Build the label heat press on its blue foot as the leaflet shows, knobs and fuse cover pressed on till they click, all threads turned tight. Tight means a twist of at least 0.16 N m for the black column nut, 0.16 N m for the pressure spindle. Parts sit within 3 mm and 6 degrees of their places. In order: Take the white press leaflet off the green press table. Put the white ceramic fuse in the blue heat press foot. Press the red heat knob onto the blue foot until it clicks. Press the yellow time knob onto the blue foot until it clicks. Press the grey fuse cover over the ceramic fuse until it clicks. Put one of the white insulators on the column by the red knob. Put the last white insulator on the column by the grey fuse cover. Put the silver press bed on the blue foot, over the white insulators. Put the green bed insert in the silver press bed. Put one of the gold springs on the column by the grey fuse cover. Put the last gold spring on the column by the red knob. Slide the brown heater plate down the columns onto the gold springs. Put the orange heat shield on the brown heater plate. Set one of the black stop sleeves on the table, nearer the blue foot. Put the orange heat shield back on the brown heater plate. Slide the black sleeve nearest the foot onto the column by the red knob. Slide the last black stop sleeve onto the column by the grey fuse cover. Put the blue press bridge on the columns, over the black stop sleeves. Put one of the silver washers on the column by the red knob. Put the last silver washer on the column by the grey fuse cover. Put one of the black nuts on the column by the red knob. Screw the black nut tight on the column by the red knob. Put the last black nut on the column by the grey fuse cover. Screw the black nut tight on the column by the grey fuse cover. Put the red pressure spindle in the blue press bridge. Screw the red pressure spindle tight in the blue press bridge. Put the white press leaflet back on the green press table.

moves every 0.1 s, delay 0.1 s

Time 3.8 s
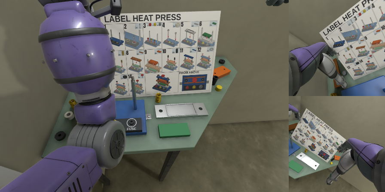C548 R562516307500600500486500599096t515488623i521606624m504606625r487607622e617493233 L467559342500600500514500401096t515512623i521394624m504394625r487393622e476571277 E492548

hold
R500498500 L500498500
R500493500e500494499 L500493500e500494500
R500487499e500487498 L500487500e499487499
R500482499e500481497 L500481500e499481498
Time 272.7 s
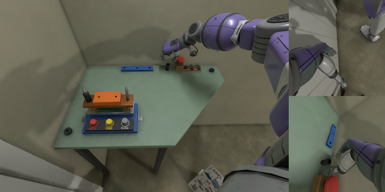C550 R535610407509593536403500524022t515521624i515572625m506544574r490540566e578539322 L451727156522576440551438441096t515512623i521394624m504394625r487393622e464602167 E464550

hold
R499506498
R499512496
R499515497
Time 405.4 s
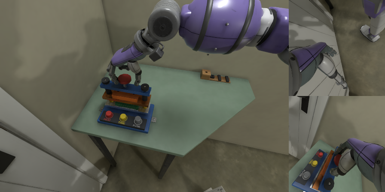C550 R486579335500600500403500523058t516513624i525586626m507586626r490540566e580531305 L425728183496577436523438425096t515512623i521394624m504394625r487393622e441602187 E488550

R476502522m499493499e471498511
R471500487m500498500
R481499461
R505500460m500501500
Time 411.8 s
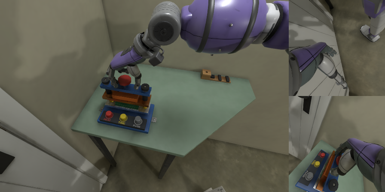C550 R485580327500600500403500523055t516513624i523581626m507585625r490540566e581526305 L425727183496576436523438425096t515512623i521394624m504394625r487393622e442602187 E488550

R509501542m499492499
R495501541m498490499
R477501522m499490499e471499511
R471500488m500500501e479493507
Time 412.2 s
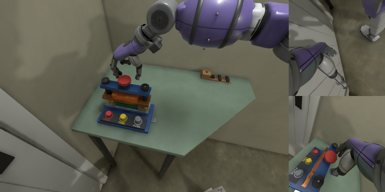C550 R482580340500600499403500523052t515513624i523581626m506577624r490540566e573528307 L425727182496576436523438425096t515512623i521394624m504394625r487393622e441602186 E488550

R481499461m500504501
R505500461
R524500477t509511501
R529500512
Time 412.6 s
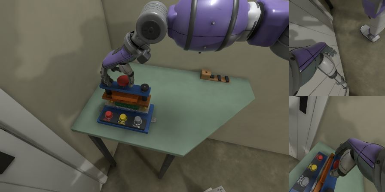C550 R481580328500600500403500523055t514510624i523581626m506581625r490540566e575526307 L425728183496576436523438425096t515512623i521394624m504394625r487393622e442602187 E488550

R519500539t500501500
R496502539e483502507
R476502522m499494499e471498511
R471500487e480494507
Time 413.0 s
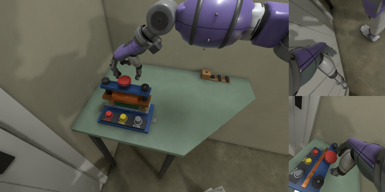C550 R484580340500600499403500523054t515513624i524582626m506582626r490540566e577528306 L425727183496576436523438425096t515512623i521394624m504394625r487393622e441602187 E488550

R481499461m501500500
R505499461m500501500
R524500476t512510501
R529500512
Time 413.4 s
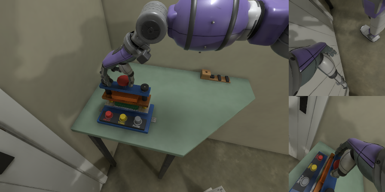C550 R481580328500600500403500523056t513510624i523581626m506581625r490540566e574526307 L425727183496576436523438425096t515512623i521394624m504394625r487393622e441602187 E488550

R519500539t501501500
R496502539m499494500e483502507
R476502522m500494500e471498511
R471500487m500498500e480495507
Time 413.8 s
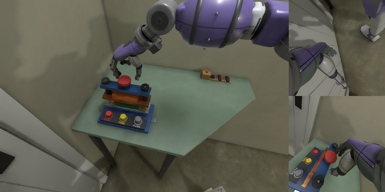C550 R484580340500600500403500523054t516513624i524582626m506581625r490540566e577527306 L425727182496576436523438425096t515512623i521394624m504394625r487393622e441602187 E488550

R481500461e496493501
R505500460m500501500e516494494
R524500476t512509502e529498489
R529500511t505505501e523502491
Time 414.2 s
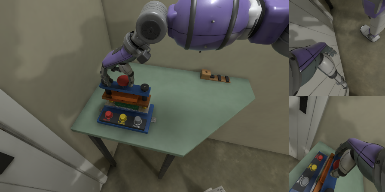C550 R481580328500600500403500523056t514510624i523581626m506581625r490540566e574525307 L425727183496576436523438425096t515512623i521394624m504394625r487393622e441602187 E488550

R519501539t501501500e506507498
R497502539m499495499e484506507
R477502523m499494499e471501511
R471500487m500498500e479495507
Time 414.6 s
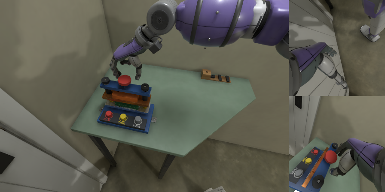C550 R484580340500600500403500523054t516513624i524582626m506582625r490540566e577527306 L425727182496576436523438425096t515512623i521394624m504394625r487393622e441602186 E488550

R481500461e495492501
R505500460m500500501e516494494
R525500475t512509502m500501500e529498489
R529500512t505505501
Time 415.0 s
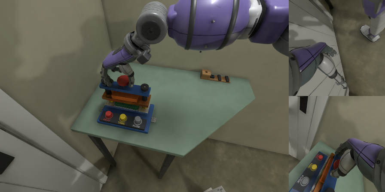C550 R481580328500600500403500523056t514510624i523581626m506581626r490540566e574525307 L425727183496576436523438425096t515512623i521394624m504394625r487393622e441602187 E488550

R519500539t501501500
R496501540m499494500
R476502523t499500500m499493500
R470500488t499500500m500498500e479494507
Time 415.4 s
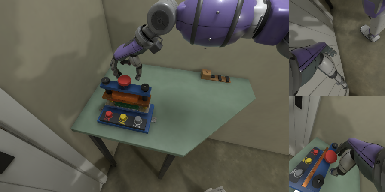C550 R484580340500600500403500523054t516513624i524582626m506582626r490540566e577526306 L425727182496576436523438425096t515512623i521394624m504394625r487393622e441602186 E488550

R481500460e495490501
R505500460m500501500e516492494
R525501476t512509502e529498489
R529500513t505505500
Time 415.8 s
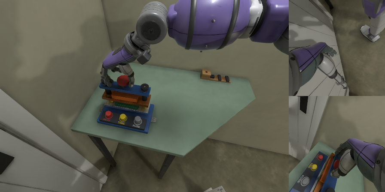C550 R480580328500600500403500523056t513510624i523581626m506581626r490540566e574524307 L425727183496576436523438425096t515512623i521394624m504394625r487393622e441602187 E488550

R521501538t502501500
R505502537t501500500m499494499
R493502520m499492499
R487500495i499495500m500498500
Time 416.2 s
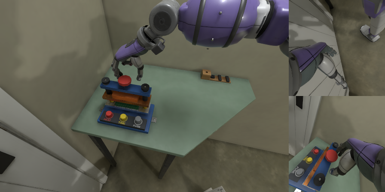C550 R486581339500600500403500523054t515513624i524583626m506581625r490540566e578526305 L425727182496576436523438425096t515512623i521394624m504394625r487393622e441602187 E488550

R489499480i500499500
R495500483m500501500e502494499
R499500494
hold
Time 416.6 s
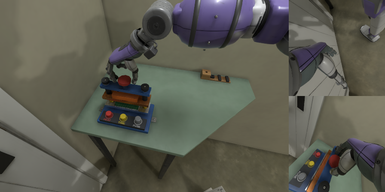C550 R483580334500600500403500523053t515513625i523581626m506580625r490540566e576525306 L425727183496577436523438425096t515512623i521394624m504394625r487393622e441602187 E488550

hold
R500500500
Rt500502500i500498500m500498500
Rt500508500i500492500m500492500
Rt500504500i500495500m500495500
Rt500511499i500495499m500495499r500500499
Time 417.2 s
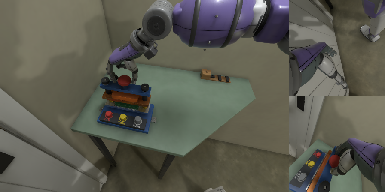C550 R483580334500600500403500523045t516517625i523576626m506576625r490540566e576524306 L425727182496576436523438425096t515512623i521394624m504394625r487393622e441602187 E488550

Rt501525494i499489498m500490497r500500497
Rt503539487i498482496m499483494
Rt504541484i498480494m499481493r500500497
Rt504542483i498477493m499479492r500500497
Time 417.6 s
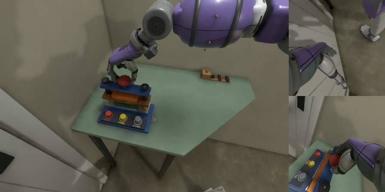C550 R483580334500600500403500523039t515520624i523574625m506574625r490540563e576524306 L425727183496576436523438425096t515512623i521394624m504394625r487393622e441602187 E488550

hold
Ri498477494r500501497
Rr500501497
Rt504540484i498478494m500480493
